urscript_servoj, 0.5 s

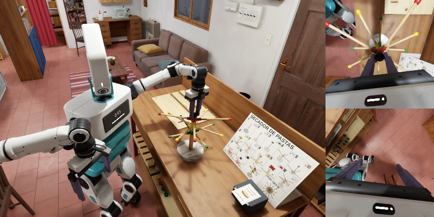R joints 0 116 31 122 -51 99 -137, 295 -327 290, 0 0 -100, 0 -100 0, 128. L joints 118 44 -93 86 109 -109 -163, 473 261 298, 0 1 -100, 46 89 1, 33. Torso joints 379. Base. Camera 737 -622 949, -39 73 -56, 88 47 1
servoj([-0.0063, 2.0253, 0.5472, 2.1284, -0.8947, 1.7311, -2.3972]) # right
rq_move(0) # right
servoj([2.0678, 0.7690, -1.6168, 1.4953, 1.9070, -1.9006, -2.8472]) # left
rq_move(188) # left
set_torso([0.379])
set_base([0.000, 0.000, 0.0000])

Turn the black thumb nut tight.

servoj([2.0624, 0.7696, -1.6082, 1.4964, 1.9025, -1.9040, -2.8981]) # left
rq_move(205) # left
set_base([0.000, 0.000, 0.0002])
